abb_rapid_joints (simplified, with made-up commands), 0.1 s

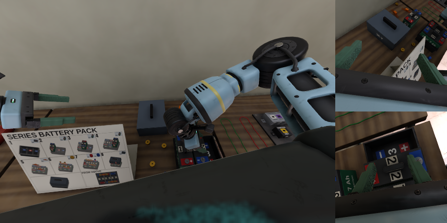R joints 114 22 -123 122 -86 95 -161, 305 -212 150, -11 -59 -80, -98 21 -2, 62. L joints 48 68 -19 118 -74 64 -29, 446 259 335, 36 -74 -57, -90 -43 -1, 110. Torso joints 492. Base. Camera 122 -17 614, 64 -14 -75, -22 -98 0
T_ROB_R: MoveAbsJ [113.6,22.3,-123.4,122.0,-86.3,95.1,-161.4], v10, fine, tool0;
T_ROB_R: g_MoveTo 61.8;
T_ROB_L: MoveAbsJ [47.7,67.8,-19.4,117.8,-73.7,63.6,-29.4], v10, fine, tool0;
T_ROB_L: g_MoveTo 110.0;
Set_torso [492.5];
Set_base [0.0,0.0,0.0];

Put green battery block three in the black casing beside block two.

T_ROB_R: MoveAbsJ [114.0,23.7,-122.5,118.3,-81.1,95.4,-158.5], v150, fine, tool0;
T_ROB_L: MoveAbsJ [47.4,67.8,-19.5,117.7,-73.8,63.5,-29.6], v20, fine, tool0;
Set_torso [493.8];
Set_base [0.1,0.0,0.0];
